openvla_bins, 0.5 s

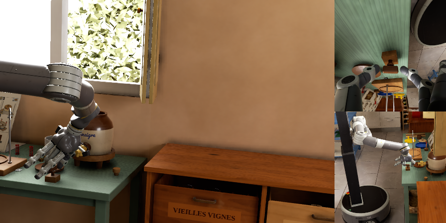R -438 212 1812, -50 79 34, -45 10 -89, 54, tips 0 -40 176, 30 124 158, 0 37 178, -30 125 157. Camera 1320, 6 -98 -17

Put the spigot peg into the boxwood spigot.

127 128 128 128 128 128 73 128 132 127 128 127 128 128 124 128 128 128 128
